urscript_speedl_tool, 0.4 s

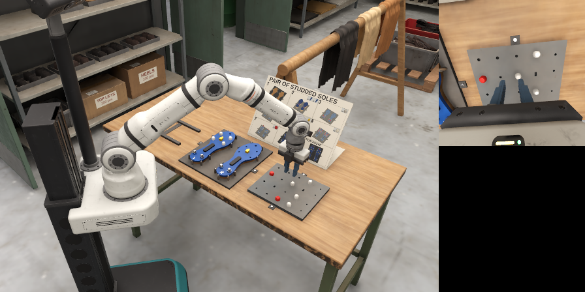R 285 961 1132, 0 100 1, 76 0 -65, 27. Base. Camera 1022, 0 59 80, 100 0 0

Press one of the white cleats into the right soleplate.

speedl(in_tool([-0.003, 0.029, 0.036, 0.00, 0.00, 0.00]), a=5)
rq_move(192)
set_base([0.000, 0.000, 0.000])
